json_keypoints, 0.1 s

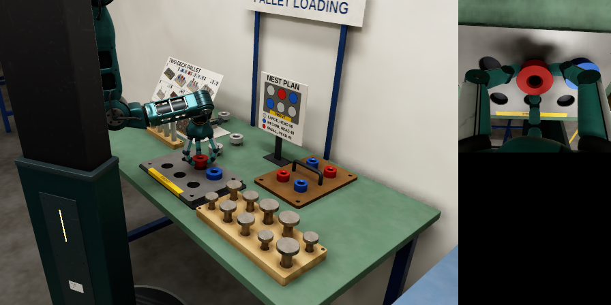R 312 -170 876, 0 0 -100, -85 -53 0, 48, tips 0 -32 151, 28 16 151, -28 16 151. Base. Camera -803 -680 1511, 84 30 -45, 35 -94 1
{"arm": {"points": [311.8, -170.1, 996.1, 340.9, -152.1, 876.1, 283.3, -188.0, 876.0], "thumb": [0.0, -32.0, 151.3], "index": [28.1, 16.2, 151.4], "middle": [-27.8, 16.0, 151.3]}, "base": [0.0, 0.0, 0.000]}

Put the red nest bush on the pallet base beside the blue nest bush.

{"arm": {"points": [311.9, -169.1, 985.3, 334.9, -155.0, 865.3, 289.6, -183.2, 865.2], "thumb": [0.0, -11.1, 142.7], "index": [0.8, 0.6, 137.0], "middle": [-1.4, 0.4, 137.7]}, "base": [-0.1, 0.0, 0.000]}
